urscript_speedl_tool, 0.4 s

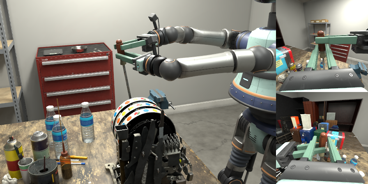R -67 207 1013, -83 8 -56, -55 9 83, 38. L -63 237 1012, -69 -5 73, 73 -10 68, 22. Camera 1540, -1 35 94, 100 2 0

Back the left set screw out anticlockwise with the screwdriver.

speedl(in_tool([-0.003, -0.003, -0.001, -0.83, -0.01, -0.03]), a=5) # right
rq_move(135) # right
speedl(in_tool([0.000, 0.000, 0.000, 0.00, 0.00, 0.00]), a=5) # left
rq_move(255) # left
